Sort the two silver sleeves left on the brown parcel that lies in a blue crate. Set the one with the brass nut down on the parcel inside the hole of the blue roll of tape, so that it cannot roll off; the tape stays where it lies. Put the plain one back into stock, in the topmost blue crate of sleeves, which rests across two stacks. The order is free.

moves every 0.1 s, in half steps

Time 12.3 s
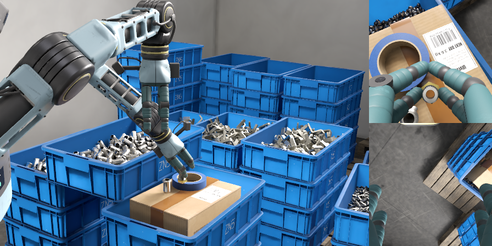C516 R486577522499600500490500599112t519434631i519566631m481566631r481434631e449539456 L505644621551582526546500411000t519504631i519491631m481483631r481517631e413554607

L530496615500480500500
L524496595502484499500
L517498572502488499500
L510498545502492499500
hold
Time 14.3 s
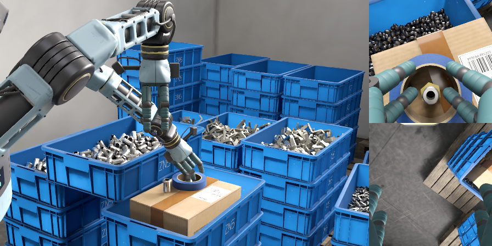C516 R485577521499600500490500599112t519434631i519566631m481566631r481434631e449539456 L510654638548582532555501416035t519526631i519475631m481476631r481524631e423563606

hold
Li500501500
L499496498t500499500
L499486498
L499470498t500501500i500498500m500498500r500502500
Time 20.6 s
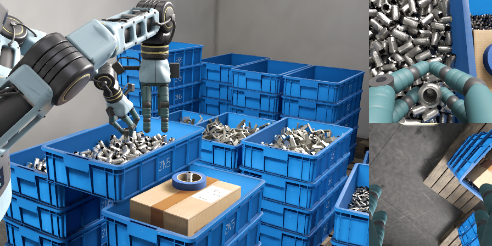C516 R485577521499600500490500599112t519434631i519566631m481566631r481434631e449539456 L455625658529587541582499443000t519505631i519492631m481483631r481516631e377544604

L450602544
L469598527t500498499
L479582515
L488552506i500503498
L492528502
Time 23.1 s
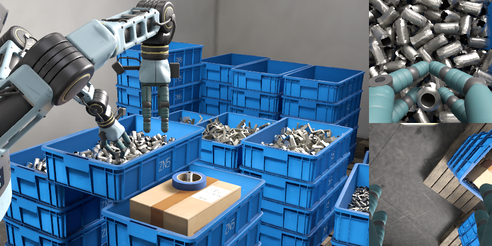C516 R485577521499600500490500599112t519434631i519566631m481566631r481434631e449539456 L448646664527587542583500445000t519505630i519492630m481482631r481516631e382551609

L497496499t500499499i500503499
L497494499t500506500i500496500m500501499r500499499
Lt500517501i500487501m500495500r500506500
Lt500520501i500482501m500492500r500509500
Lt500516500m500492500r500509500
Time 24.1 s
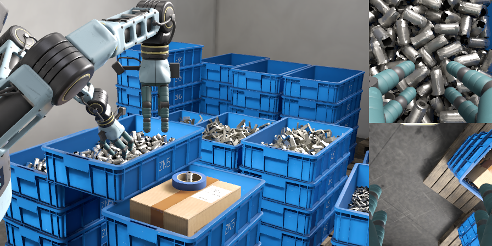C516 R485577521499600500490500599112t519434631i519566631m481566631r481434631e449539456 L448646664527587542583500445036t519526631i519474631m481474631r481526631e381551609

L498472496
L497446495t500510500i500490500m500490500r500510500
L496414493t500516500i500484500m500484500r500516500
L490392485
L482376473
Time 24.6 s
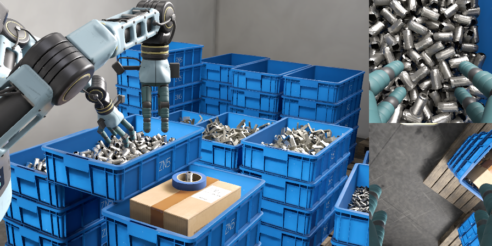C516 R485577521499600500490500599112t519434631i519566631m481566631r481434631e449539456 L448632663527586542583500445067t519542631i519459631m481459631r481541631e378546606

L474374462
L469380453e426474453
L469394453e421498464
L473414460e426518479
L480440470e448522491
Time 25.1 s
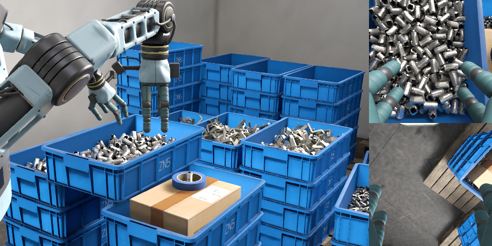C516 R485577521499600500490500599112t519434631i519566631m481566631r481434631e449539456 L442611655528586542583500445070t519543631i519457631m481457631r481543631e364541597

L488466481e470518498
L494484492
hold
hold
hold
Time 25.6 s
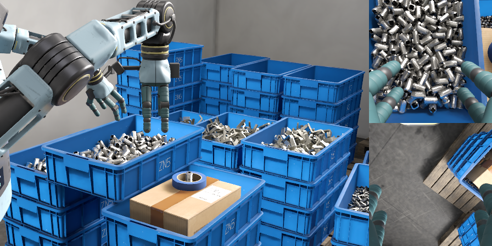C516 R485577521499600500490500599112t519434631i519566631m481566631r481434631e449539456 L441609654527587542583500445070t519543631i519457631m481457631r481543631e360543596

hold
hold
hold
hold
hold
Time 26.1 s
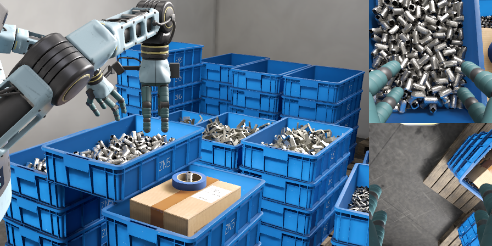C516 R485577521499600500490500599112t519434631i519566631m481566631r481434631e449539456 L441609654527587542583500445070t519543631i519457631m481457631r481543631e360543596

hold
hold
hold
hold
hold
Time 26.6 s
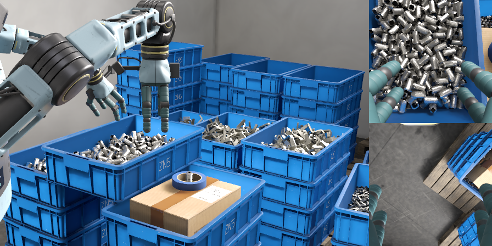C516 R485577521499600500490500599112t519434631i519566631m481566631r481434631e449539456 L441609654527587542583500445070t519543631i519457631m481457631r481543631e360543596

hold
hold
hold
hold
hold
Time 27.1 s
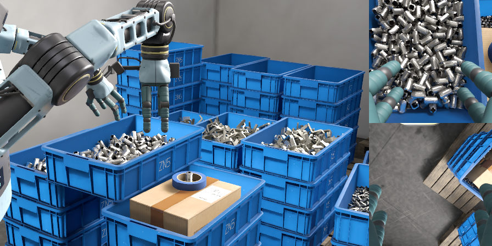C516 R485577521499600500490500599112t519434631i519566631m481566631r481434631e449539456 L441609654527587542583500445070t519543631i519457631m481457631r481543631e360543596

hold
hold
hold
hold
hold
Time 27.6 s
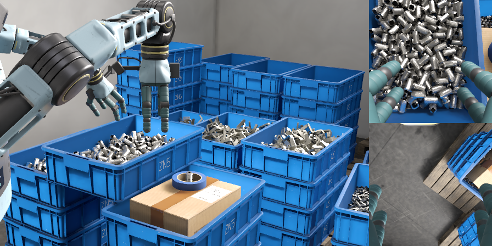C516 R485577521499600500490500599112t519434631i519566631m481566631r481434631e449539456 L441609654527587542583500445070t519543631i519457631m481457631r481543631e360543596

hold
hold
hold
hold
hold
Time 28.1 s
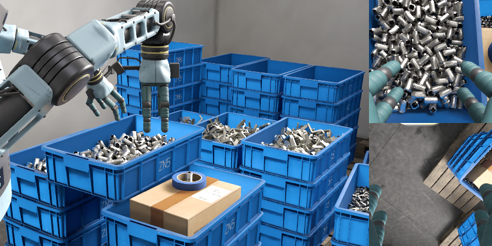C516 R485577521499600500490500599112t519434631i519566631m481566631r481434631e449539456 L441609654527587542583500445070t519543631i519457631m481457631r481543631e360543596

hold
hold
hold
hold
hold
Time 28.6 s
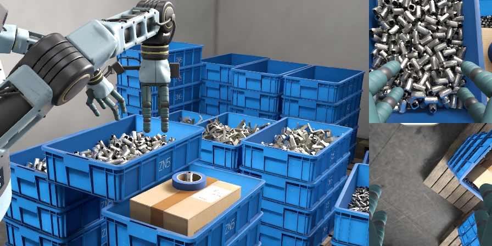C516 R485577521499600500490500599112t519434631i519566631m481566631r481434631e449539456 L441609654527587542583500445070t519543631i519457631m481457631r481543631e360543596

hold
hold
hold
hold
hold
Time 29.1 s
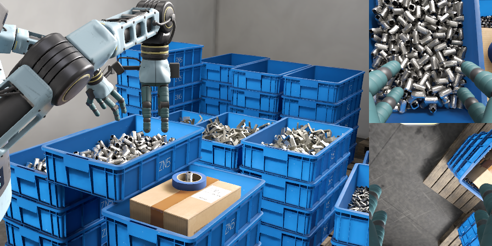C516 R485577521499600500490500599112t519434631i519566631m481566631r481434631e449539456 L441609654527587542583500445070t519543631i519457631m481457631r481543631e360543596

hold
hold
hold
hold
hold
hold
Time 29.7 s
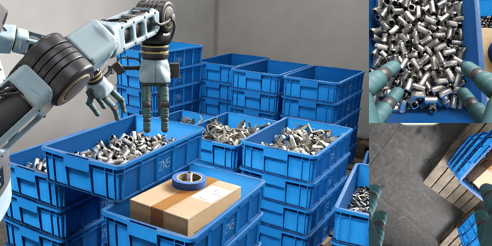C516 R485577521499600500490500599112t519434631i519566631m481566631r481434631e449539456 L441609654527587542583500445070t519543631i519457631m481457631r481543631e360543596

hold
hold
hold
hold
hold
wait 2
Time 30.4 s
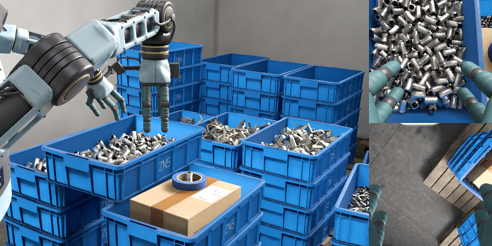C516 R485577521499600500490500599112t519434631i519566631m481566631r481434631e449539456 L441609654527587542583500445070t519543631i519457631m481457631r481543631e360543596

hold
hold
hold
hold
hold
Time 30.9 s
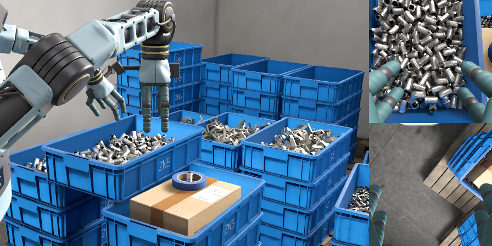C516 R485577521499600500490500599112t519434631i519566631m481566631r481434631e449539456 L441609654527587542583500445070t519543631i519457631m481457631r481543631e360543596

done
